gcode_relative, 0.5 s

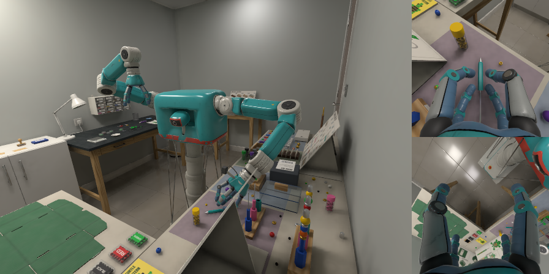R 349 -60 398, 0 0 -100, 0 100 0, 126, tips 0 -73 123, 72 0 123, 0 72 123, -72 0 123. L 431 434 39, 47 -53 -70, -21 -84 50, 29, tips 0 21 123, 21 0 123, 0 -22 123, -21 0 123. Base. Camera 983 733 496, -80 -52 -29, -53 85 -5

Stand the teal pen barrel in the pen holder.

T2 G91 G1 X-0.1 Y-1.1 Z-17.1 A0.0 B0.0 C0.0 S29.9
